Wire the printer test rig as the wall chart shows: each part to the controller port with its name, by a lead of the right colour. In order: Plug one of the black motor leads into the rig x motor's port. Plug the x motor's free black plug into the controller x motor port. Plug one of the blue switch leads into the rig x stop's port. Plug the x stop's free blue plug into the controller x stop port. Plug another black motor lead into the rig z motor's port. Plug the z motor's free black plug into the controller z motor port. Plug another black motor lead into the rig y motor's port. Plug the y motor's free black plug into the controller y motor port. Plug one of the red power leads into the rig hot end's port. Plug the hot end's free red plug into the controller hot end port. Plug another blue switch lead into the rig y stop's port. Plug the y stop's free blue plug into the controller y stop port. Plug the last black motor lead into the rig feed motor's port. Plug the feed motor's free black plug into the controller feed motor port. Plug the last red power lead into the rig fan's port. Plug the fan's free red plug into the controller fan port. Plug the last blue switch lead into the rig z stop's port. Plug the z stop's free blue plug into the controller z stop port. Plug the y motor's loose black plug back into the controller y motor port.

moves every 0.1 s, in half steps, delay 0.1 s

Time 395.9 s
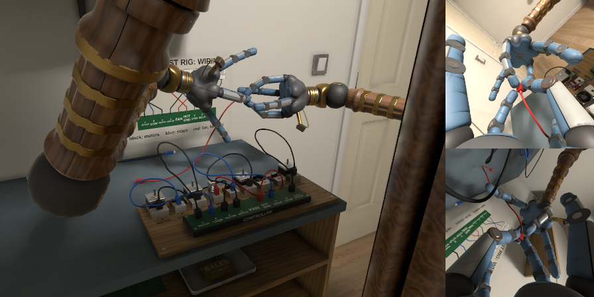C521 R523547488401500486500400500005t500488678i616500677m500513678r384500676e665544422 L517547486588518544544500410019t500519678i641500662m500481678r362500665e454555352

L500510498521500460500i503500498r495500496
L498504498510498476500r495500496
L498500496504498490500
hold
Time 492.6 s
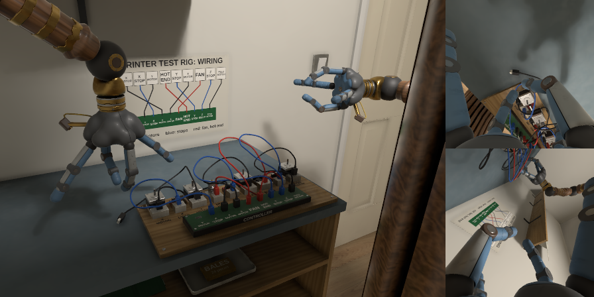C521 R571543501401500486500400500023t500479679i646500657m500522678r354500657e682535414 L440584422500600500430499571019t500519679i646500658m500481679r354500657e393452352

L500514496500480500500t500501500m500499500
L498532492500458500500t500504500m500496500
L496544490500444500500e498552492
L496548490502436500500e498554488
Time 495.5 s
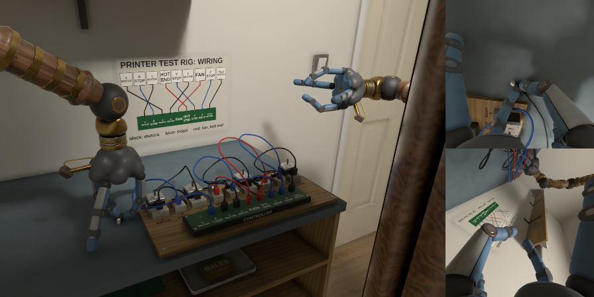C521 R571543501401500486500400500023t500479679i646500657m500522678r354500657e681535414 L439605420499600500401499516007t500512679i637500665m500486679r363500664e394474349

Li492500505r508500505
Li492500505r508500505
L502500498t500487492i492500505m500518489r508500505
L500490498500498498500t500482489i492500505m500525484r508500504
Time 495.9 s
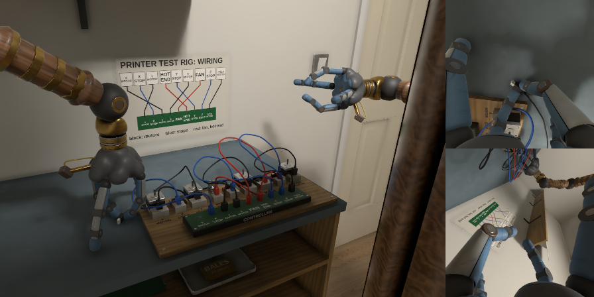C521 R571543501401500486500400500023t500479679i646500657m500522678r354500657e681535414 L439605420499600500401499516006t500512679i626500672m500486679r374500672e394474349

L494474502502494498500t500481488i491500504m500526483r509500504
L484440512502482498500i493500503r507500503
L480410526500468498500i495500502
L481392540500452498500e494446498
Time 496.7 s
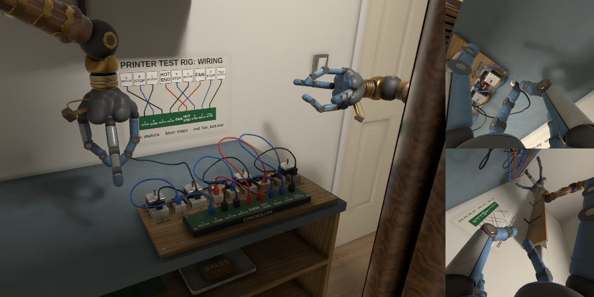C521 R570543501401500486500400500023t500479679i646500657m500522678r354500657e682535414 L436568435500600501412501452006t500512679i616500676m500487678r384500676e392456349

R441496465e486514496 L529416549500418498500e511472544
R413494452e480520494 L537434541500416498500e513478546
R395494444e476522496 L543448533500416500500e515484548
R387492440e474522502 L545452531500416500500e517486548
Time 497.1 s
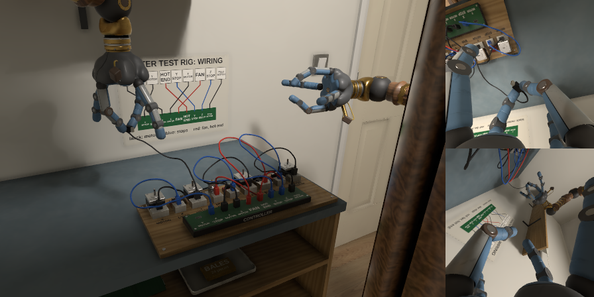C521 R552543492401500486500400500023t500479679i646500657m500522678r354500657e678539413 L443552445499600501459501409006t500512679i616500676m500487678r384500676e395450357

R389492438e472520505 L547452531500416498500e517484546
R389492438e470520511 L547452531500416500500e519482548
R387492438e466518519 L547452531500416500500e521480548
R385492436e462516525 L538458527500432500500e517484538
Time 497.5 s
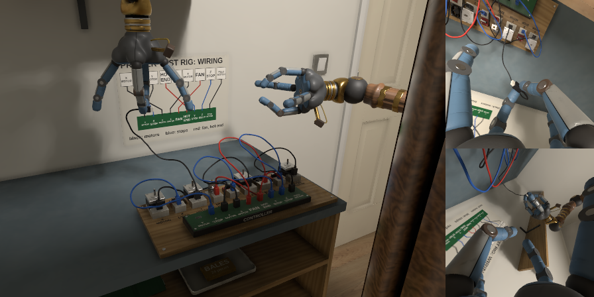C521 R530541480401500486500400500023t500479679i646500657m500522678r354500657e673542413 L453543451499600500515501401006t500512679i616500676m500487678r384500676e398447365

R383492436e457514531 L526468518500452498500e513488528
R383494438e451514539 L514484506500474498500
R383494438e445512545 L504494500502492500500
R381494448e435510555
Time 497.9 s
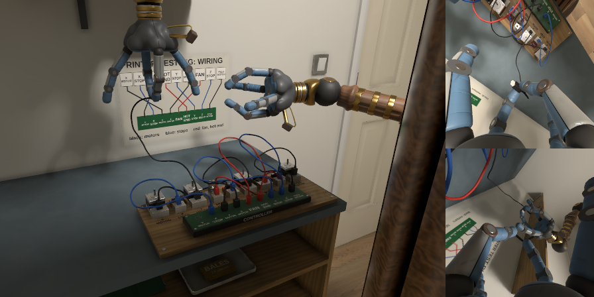C521 R501540465401500486500400500023t500479679i646500657m500522678r354500657e661547422 L457538455499600500545501411006t500512679i616500677m500487678r384500676e401443371

R381496464e413524542 L500498496
R392500476e408530526
R410500482
R420500487
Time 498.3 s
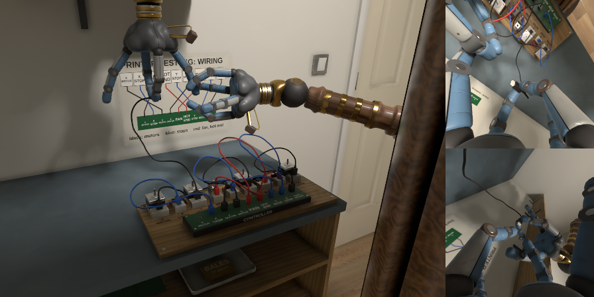C521 R477540459401500486500400500023t500479679i646500657m500522678r354500657e643551430 L457538455499600501545501411006t500512679i616500677m500487678r384500676e401443371

R422498487
R434500489e445496533
R456500493
R476500498
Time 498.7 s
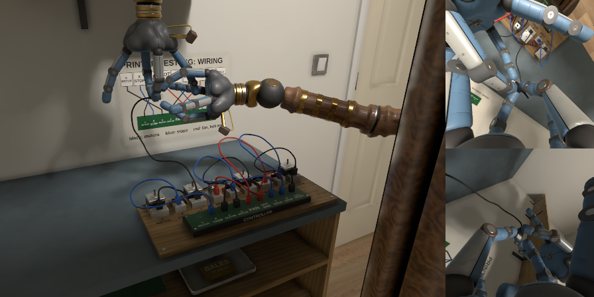C521 R464540457401500486500400500023t500479679i646500657m500522678r354500657e633551435 L457538455499600501545501411006t500512679i616500676m500487678r384500676e401443371

R490500500
hold
hold
hold
R502498498
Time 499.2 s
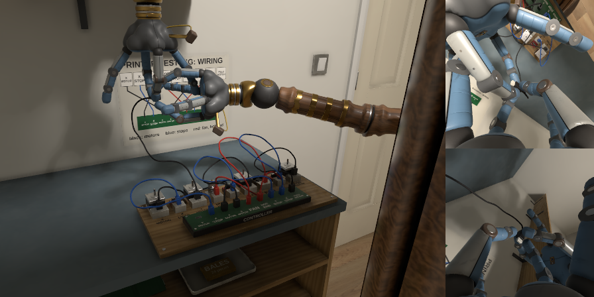C521 R461540457401500486500400500023t500479679i646500657m500522678r354500657e630551437 L457538455499600501545501411006t500512679i616500677m500487678r384500676e401443371

hold
hold
R504498498
hold
R504498498
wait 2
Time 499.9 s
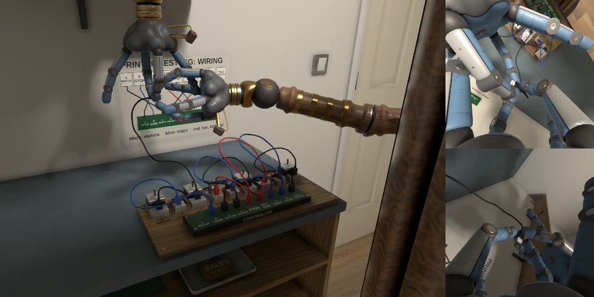C521 R461540457401500486500400500023t500479679i646500657m500522678r354500657e631551437 L457538455499600501545501411006t500512679i616500677m500487678r384500676e401443371

R504498498t500503500m500497500
R506500496t500505500m500496500
hold
Rt500505500m500496500
Rt500505500m500496500
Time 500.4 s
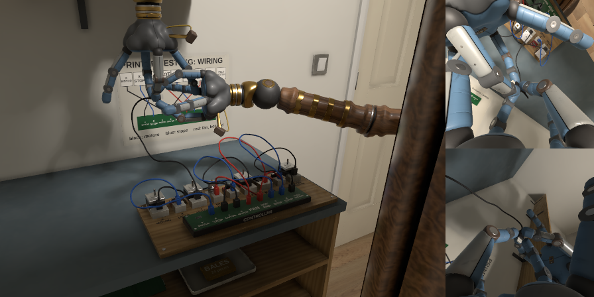C521 R462540457401500486500400500015t500484679i646500657m500518679r354500657e631551436 L457538455499600501545501411006t500512679i616500677m500487678r384500676e401443371

Rt500503500m500496500
Rt500501499m500499499
Rt500510494i496500503m500486492r503500503
Rt500519488i493500506m500474482r507500506
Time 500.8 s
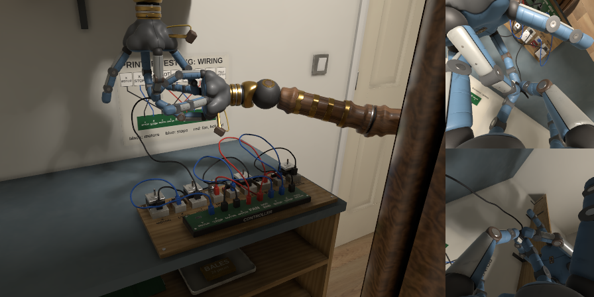C521 R462540457401500486500400500012t500485679i646500657m500517679r354500657e631551436 L457538455499600501545501411006t500512679i616500677m500487678r384500676e401443371

Rt500524483i492500506m500466475r508500506
Rt500523484i492500506m500468476r508500506
Ri492500506m500468477r508500506
Rt500522485i492500505r508500505 L500500498500500498500t500486492m499520488r501500501
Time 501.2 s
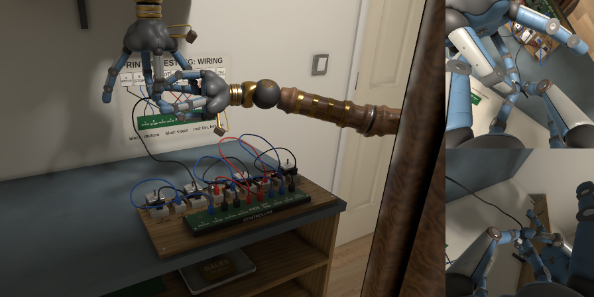C521 R462540457401501486499400500008t500487678i636500665m500515678r364500665e631551436 L457538455499600501545501411006t500512679i616500677m501487678r384500676e401443371

Ri492500505r508500505 L500500498504500490500t500495497m500507496r501500500
Ri492500505r508500505 L498500496510500480500t500501500m500499500r500500499
Ri492500505r508500505 L494502492519500462500t500501500m500499500r499500500
Ri492500504r508500505 L492504492525500448500t500501500m500498500r499500500e458606381
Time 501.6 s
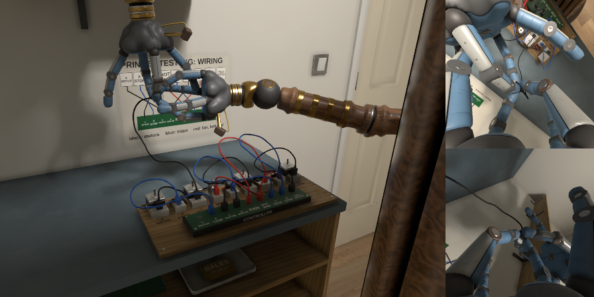C521 R462540457401500486499400500008t500487678i627500671m501515678r373500671e631551436 L457538455510599506545501411009t500514679i616500677m501485679r385500676e398446365

Ri492500504r509500504 L490506492529500443500t500502499m500498499e470608379
Ri493500504r507500503 L490504494529500443500t500506499i507500497m500495499r494500497e486616388
L494504496529498445500i516500491r482500490e504638400
Ri496500502m499467476r502500501 L498506498529498447500i517500490m499497501r480500488
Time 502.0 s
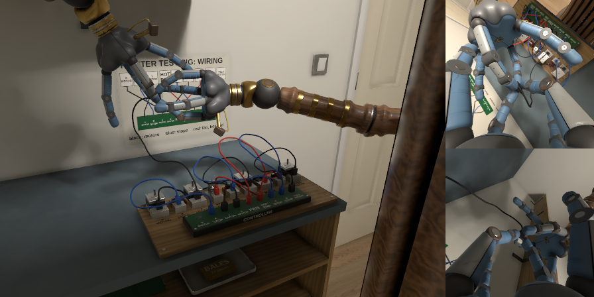C521 R462540457401501486499400500008t500487678i618500676m501515678r383500676e631551436 L456538454550583525545500411016t500518678i619500675m501482678r381500675e391469340

L498508498527500448500i516500490r481500488
L498508496527500448500i513500491r487500490e551646447
L498510496527500446500i510500493r491500493e561640461
L500510498527500446500i508500494e572636477
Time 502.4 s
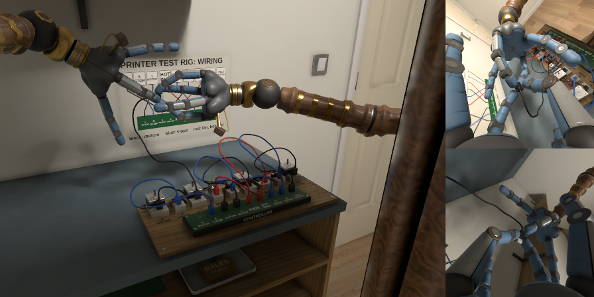C521 R462540457401501486499400500008t500487678i615500677m501515678r384500677e631551436 L456539454579546541546500411021t500520678i641500662m500480679r357500660e402508321

L502510498527500446500i505500496e580628491
L504512498527500446500r499500499e586618506
L504512500527500444500e590608520
L506512500527500442500i502500498e589594532
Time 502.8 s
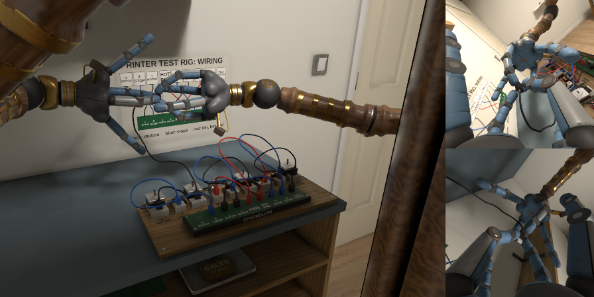C521 R462540457401501486499400500008t500487678i615500677m501515678r384500677e631551436 L456540454589502546546500411020t500520678i644500659m500480679r355500658e420534321

L506510500523500454500
L506506500517500470500
R504498498 L506502498508500484500
hold
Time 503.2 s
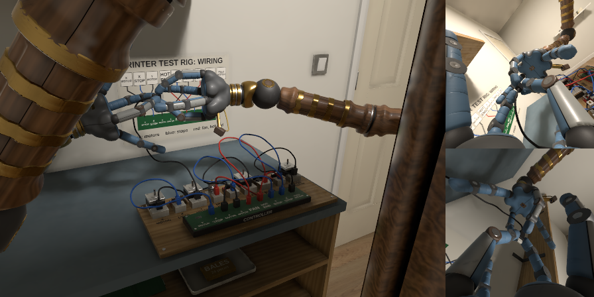C521 R462540457401501486499400500008t500487678i615500677m501515678r384500677e631551436 L456541454586474545546500411020t500520678i644500659m500480679r354500658e432545325

hold
hold
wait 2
L504498500
L506498500
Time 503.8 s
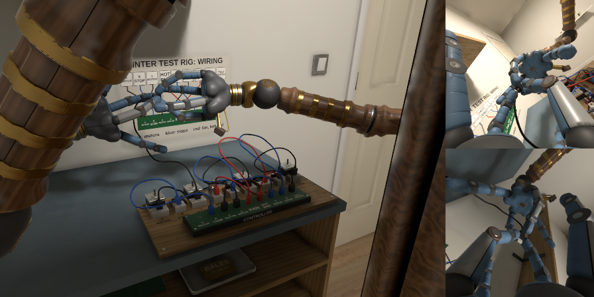C521 R462540457401501486499400500008t500487678i615500677m501515678r384500677e631551436 L456541454586474545546500411020t500520678i644500659m500480679r354500658e432545326

hold
hold
hold
Lt500496500i502500498m500505500
hold
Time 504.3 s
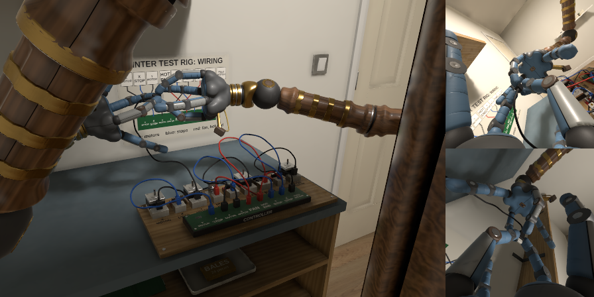C521 R462540457401501486499400500008t500487678i615500677m501515678r384500677e631551436 L456541454586474545546500411019t500519678i644500659m500481679r354500658e432545326

Lt500496501m500505500
Lt500496501m500506500
Lt500495500m500505500
Lt500494499m500501499
